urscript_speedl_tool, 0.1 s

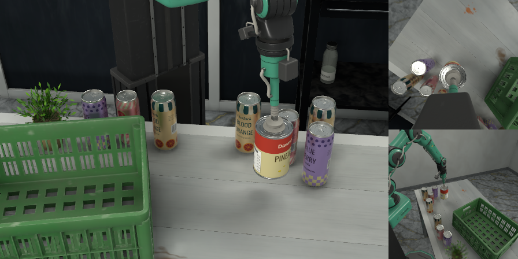R 145 705 915, 5 99 -13, -80 -4 -60, 0. Camera 887, -2 61 80, 100 3 0

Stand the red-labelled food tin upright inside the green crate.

speedl(in_tool([-0.008, 0.091, -0.217, 0.00, -0.09, 0.14]), a=5)
rq_move(255)
